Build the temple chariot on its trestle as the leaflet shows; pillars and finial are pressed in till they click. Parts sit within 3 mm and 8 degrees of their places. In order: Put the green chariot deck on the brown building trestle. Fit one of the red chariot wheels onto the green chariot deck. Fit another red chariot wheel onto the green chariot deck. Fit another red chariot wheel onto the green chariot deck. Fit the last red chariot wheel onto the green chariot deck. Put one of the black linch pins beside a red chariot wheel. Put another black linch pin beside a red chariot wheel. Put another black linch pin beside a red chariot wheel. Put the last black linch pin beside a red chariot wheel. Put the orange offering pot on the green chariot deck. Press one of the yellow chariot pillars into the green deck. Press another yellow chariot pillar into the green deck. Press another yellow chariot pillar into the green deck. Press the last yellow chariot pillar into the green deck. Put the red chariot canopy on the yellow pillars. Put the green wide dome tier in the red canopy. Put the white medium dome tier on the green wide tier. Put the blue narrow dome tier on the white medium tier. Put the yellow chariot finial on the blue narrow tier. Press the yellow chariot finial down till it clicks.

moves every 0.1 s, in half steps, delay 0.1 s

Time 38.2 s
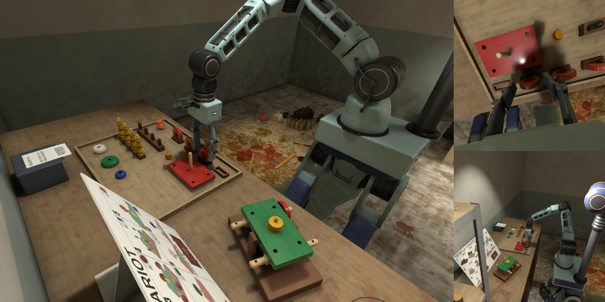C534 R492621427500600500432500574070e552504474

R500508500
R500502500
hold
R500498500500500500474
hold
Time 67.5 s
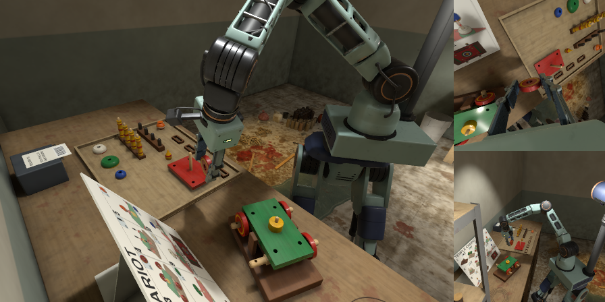C534 R499592368484592535455461580055e544498420

R539492399510508507500
R540494397510508507500
R539494399510506507500
R538496401512506508500
R537506403514508508500
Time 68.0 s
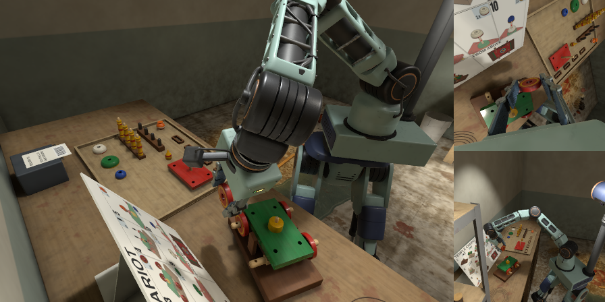C534 R510591341481586546463450578055e546507391

R538522407514510508500
R531552422508506506500
R524576438
R511588466500500500500
R503584488
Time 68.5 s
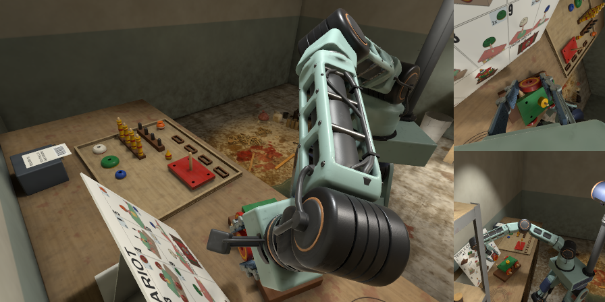C534 R518605322479582554470442576055e551525368

R498566499
R498540499
R500518500
hold
hold
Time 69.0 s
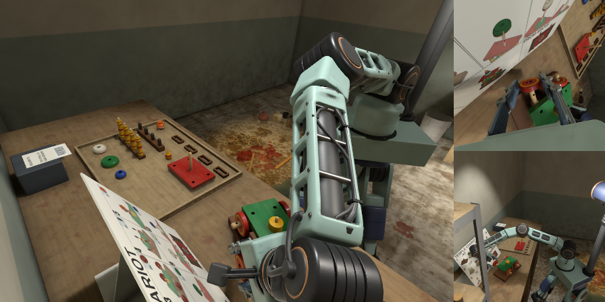C534 R518615322479582553469443576055e550530367

hold
hold
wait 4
R506500501
R513500501499500502500
R516500503
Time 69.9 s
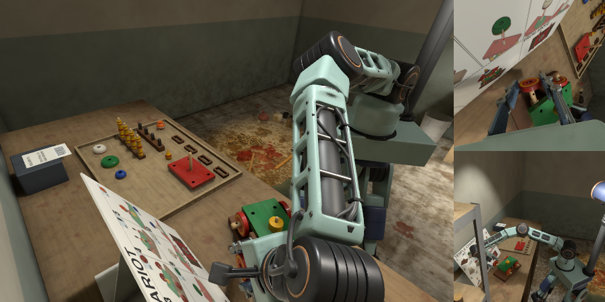C534 R519615322479582553470443576055e550529368

R519500506
R523500508
R525498509
R526500510
R525500509
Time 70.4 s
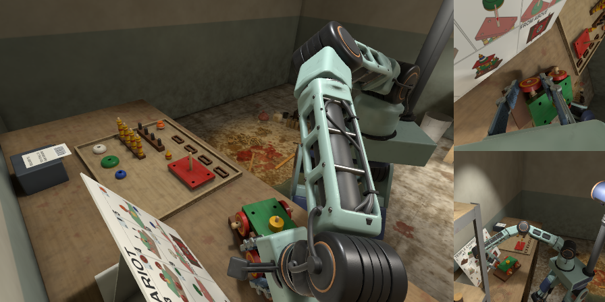C534 R525615324478582553470443576055e549525370

R517500506
R510500502
R504500500
hold
hold
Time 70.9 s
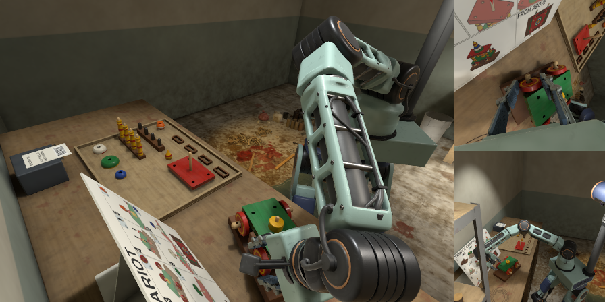C534 R528615325479582553470443576055e549524371

hold
hold
hold
hold
R504500502
